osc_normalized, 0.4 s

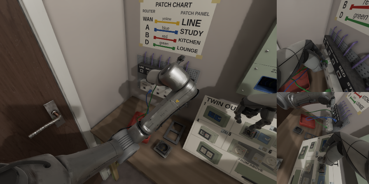R 537 -248 1068, 0 -10 -99, 59 80 -8, 11, tips 15 31 134, 16 70 136, 7 47 80, -11 43 71. L 707 101 1084, 70 -18 -70, -23 -97 2, 1, tips 17 -38 134, 18 -63 135, 7 -49 67, -11 -47 60. Base. Head 19 37. Camera 138 26 1429, 76 26 -60, 32 -95 0

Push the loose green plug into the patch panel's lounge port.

[0.000, 0.000, 0.000, 0.000, 0.000, 0.000, 0.78, 0.000, 0.000, 0.000, 0.000, 0.000, 0.000, 0.000, 0.000, 0.000, 0.000, 0.000, 0.000, 0.039, -0.014, 0.011, 0.025, 0.050, 0.015, 1.00, 0.000, 0.000, 0.000, 0.000, 0.000, 0.000, 0.000, 0.000, 0.000, 0.000, 0.000, 0.000, 0.000, 0.000, 0.000, 0.000, 0.000]
